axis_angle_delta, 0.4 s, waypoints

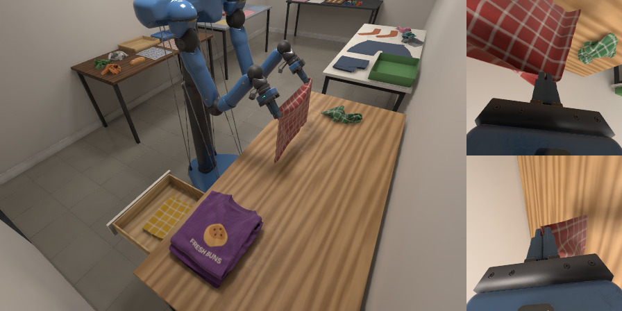R 570 -189 1154, 67 -19 -72, -74 -9 -66, 6. L 561 207 1160, 69 1 -72, -13 98 -12, 2. Base. Camera 937 -1092 1798, -42 60 -68, 84 55 -4

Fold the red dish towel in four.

right position: -0.1 -0.1 0.0; rotation: 0.20 -0.86 0.47 0.1; gripper: 0.0
left position: -0.1 -0.1 0.1; rotation: 0.81 -0.56 -0.16 0.1; gripper: 0.1
base: 4.4 0.0 0.1
